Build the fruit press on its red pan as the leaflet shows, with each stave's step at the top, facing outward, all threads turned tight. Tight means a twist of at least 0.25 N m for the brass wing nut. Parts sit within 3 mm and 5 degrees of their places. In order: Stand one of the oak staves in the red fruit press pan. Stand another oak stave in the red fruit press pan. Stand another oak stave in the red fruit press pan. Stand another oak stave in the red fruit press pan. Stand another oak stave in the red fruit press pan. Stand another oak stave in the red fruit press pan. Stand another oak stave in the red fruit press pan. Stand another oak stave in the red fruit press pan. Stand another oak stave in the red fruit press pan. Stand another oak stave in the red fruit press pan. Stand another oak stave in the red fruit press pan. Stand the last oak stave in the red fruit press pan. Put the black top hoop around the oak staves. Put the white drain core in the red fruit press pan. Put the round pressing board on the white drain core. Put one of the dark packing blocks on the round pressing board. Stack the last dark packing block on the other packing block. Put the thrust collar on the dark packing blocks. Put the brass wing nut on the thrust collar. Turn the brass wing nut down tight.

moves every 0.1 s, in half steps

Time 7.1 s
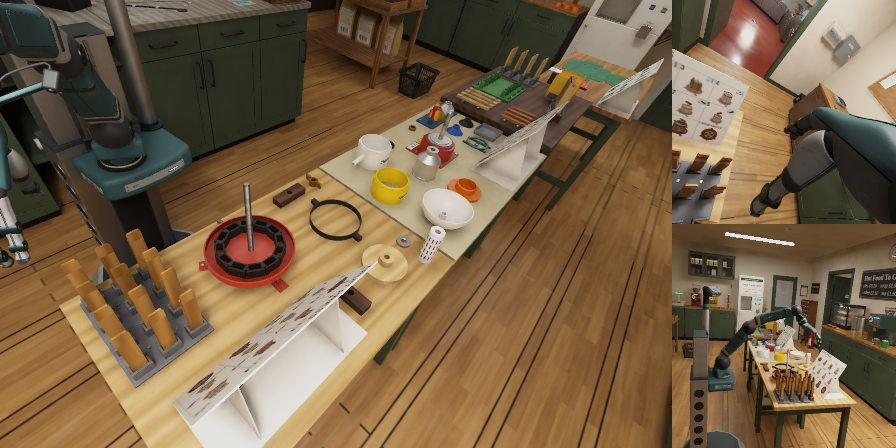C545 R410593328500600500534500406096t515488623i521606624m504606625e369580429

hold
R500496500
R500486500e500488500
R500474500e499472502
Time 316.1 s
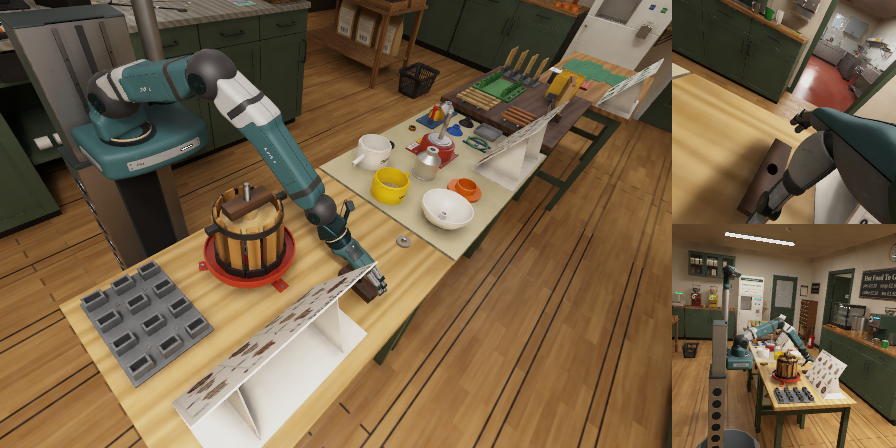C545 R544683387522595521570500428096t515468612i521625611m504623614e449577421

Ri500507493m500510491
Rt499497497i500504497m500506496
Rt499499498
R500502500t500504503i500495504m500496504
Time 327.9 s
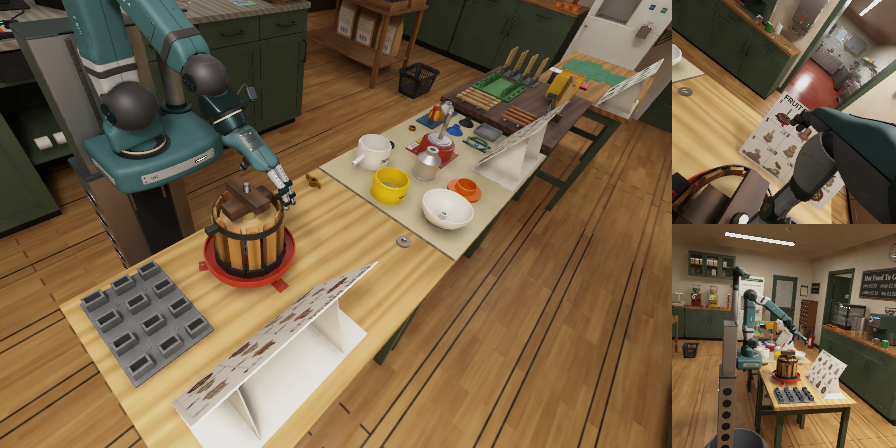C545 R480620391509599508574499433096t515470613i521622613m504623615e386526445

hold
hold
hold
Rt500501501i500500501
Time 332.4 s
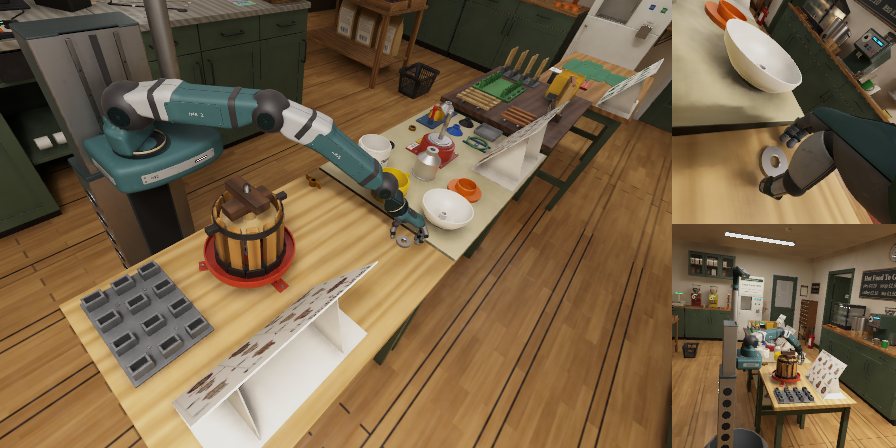C545 R584694433502600500600498493061t515509624i521585625m504585625e475600436

R500524500
hold
hold
Rt500506500i500495500m500495500
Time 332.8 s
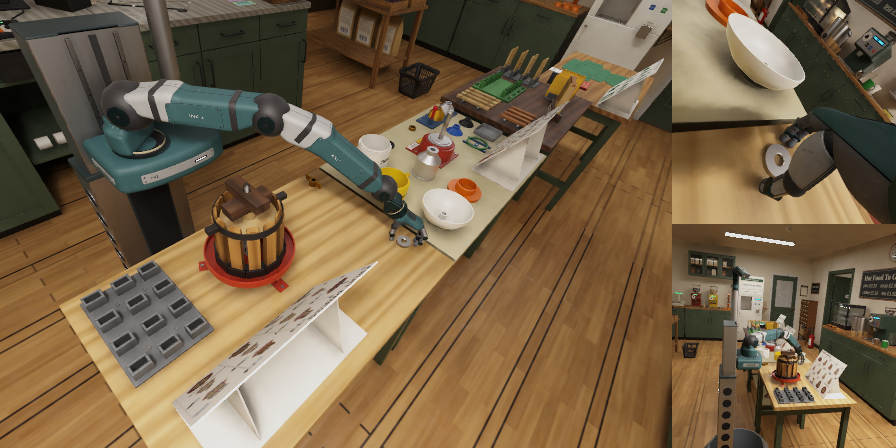C545 R584696433502600500600498493062t515508624i521585625m504585625e476603436

hold
Ri500495500m500495500
Ri500495500m500495500
Rt500505500i500495500m500495500
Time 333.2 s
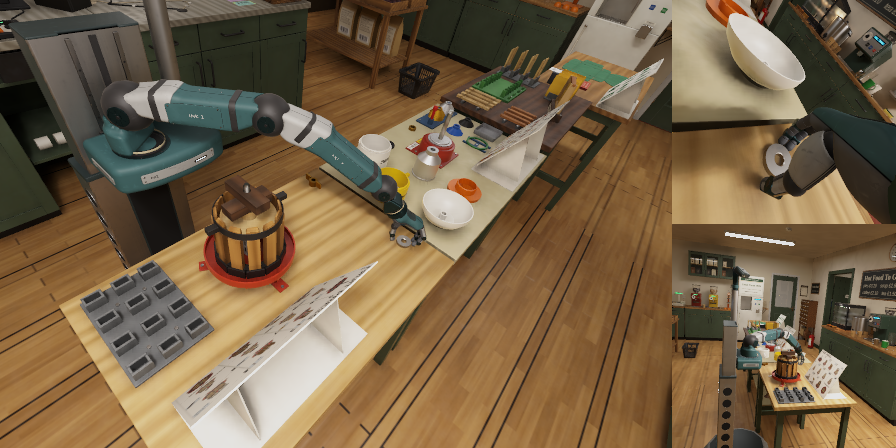C545 R584696433502600500600498493053t515510624i521578626m504578625e476603436

Rt500505500i500495500m500495500
Rt500501500i500495500m500495500
Ri500495500m500495500
Ri500494500m500495500
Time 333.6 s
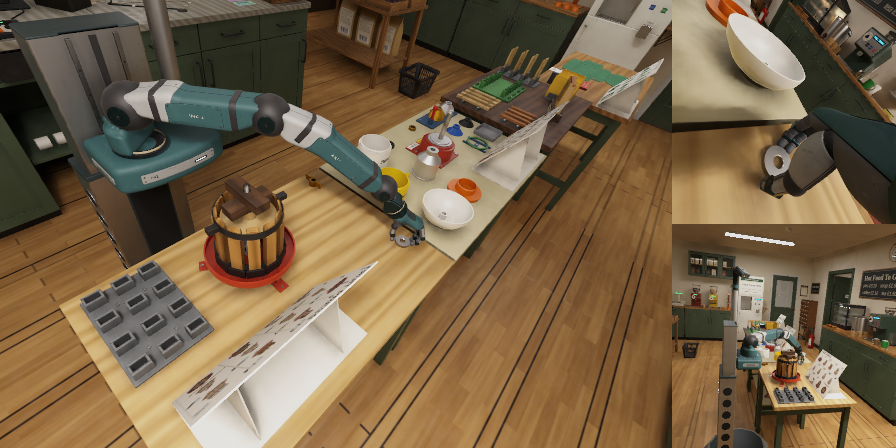C545 R584696433502600500600498493047t515510624i521572626m504572625e476603436

Ri500494500m500495500
Ri500494500m500495500
R498504499i500499500m500494500
Rt500506500i500497499m500499499
Rt500511500i500495499m500499499
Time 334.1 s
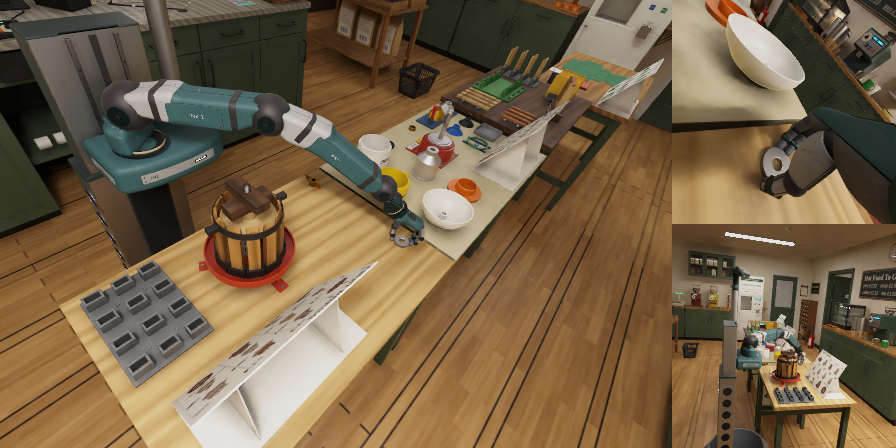C545 R584696433502600500600498493043t515510624i521568626m504568626e476603436

Rt500514499i500493498m500498498
hold
Rt501514499i499492498m500495499
hold
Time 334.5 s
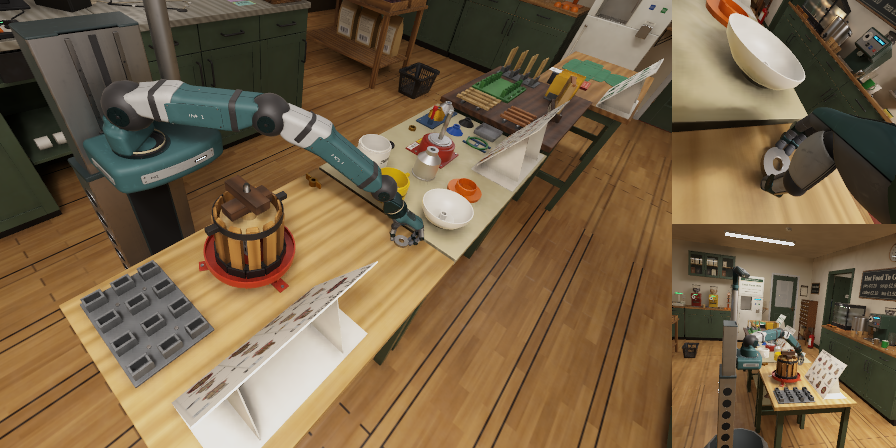C545 R583696433502600500600498493042t515512624i521567625m504569625e476603436

R501506498
hold
hold
R500508500
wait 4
R501498498
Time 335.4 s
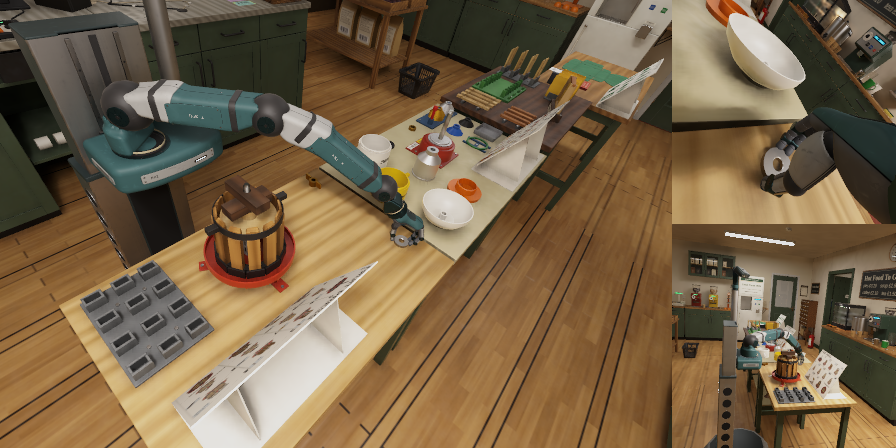C545 R584696433501600500600499493042t515511624i521567625m504568625e476603436

R498486499
R496468500t500512499i500493499m500497499
R491450500t500510499i500494499
R488448500
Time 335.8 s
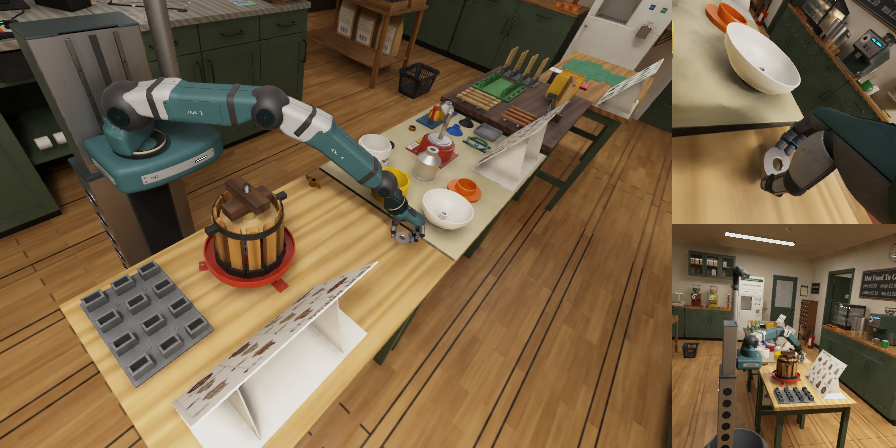C545 R583692433502600500600498493042t515512625i521568626m504568626e475597436

R488454500t500511499i500493498
R493472501t500512499
R496488500t501514499i499492498m501496499
Ri499492498
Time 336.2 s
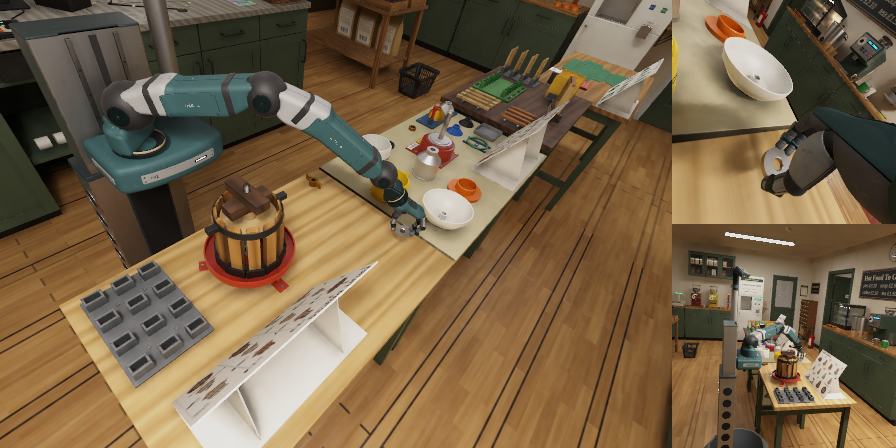C545 R581684434502600500600498493041t514512624i521567626m504569626e473590436

hold
Rm500495498
hold
B499500500
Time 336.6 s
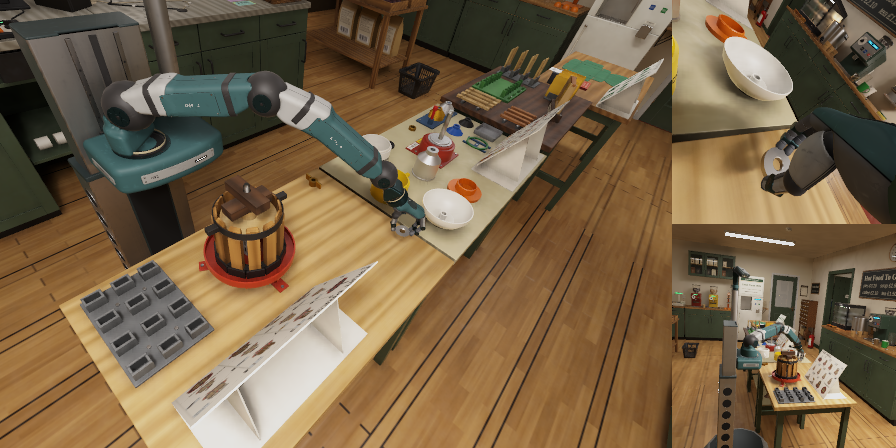C545 R581684434502600500600498493041t515512625i521567626m504568626e473590436

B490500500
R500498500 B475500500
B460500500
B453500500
